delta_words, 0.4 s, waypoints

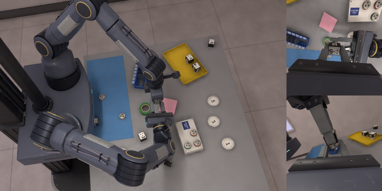R -27 1172 622, -14 -1 99, 96 25 14, 31. L -25 1140 618, 1 100 1, 14 0 -99, 34. Base. Camera 1326, -6 87 48, 100 7 0

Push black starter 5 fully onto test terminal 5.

R up 1 tipaway 0 close 13 L up 3 near 1 tipaway 0 close 16 B500500500
